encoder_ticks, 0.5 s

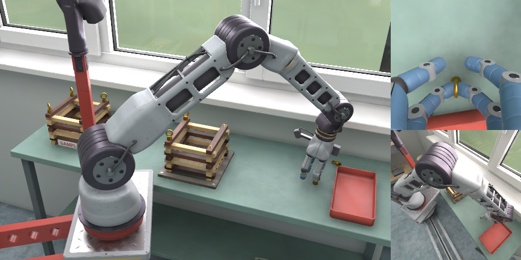R joints -16 49 84 8 53 -46, 907 197 750, -12 8 -99, 55 84 0, 23, tips 19 -20 147, 18 19 147, -18 5 144, -18 -5 144. Torso joints 296. Base. Camera 484 -894 1584, 5 86 -52, 100 -5 0
1868,2603,3007,2138,2645,1525,23,19,-20,147,18,19,147,-18,5,144,-18,-5,144,296,0,0,2048

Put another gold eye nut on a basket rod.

1868,2595,3006,2137,2654,1526,23,19,-20,147,18,19,147,-18,-9,136,-18,9,136,296,0,0,2048
